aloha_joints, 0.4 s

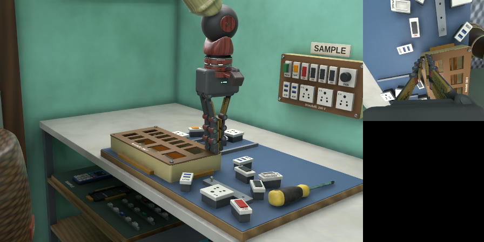R joints -8 19 33 86 0 41 -95, 616 83 83, 1 0 -100, -97 -23 -1, 8. Torso joints 218. Camera 304 -818 380, 24 94 -25, 97 -24 2
[-0.141, 0.339, 0.573, 1.498, -0.004, 0.719, -1.662, 0.06, 0.218]

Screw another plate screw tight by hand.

[-0.135, 0.347, 0.570, 1.486, 0.003, 0.719, -0.679, 0.06, 0.218]
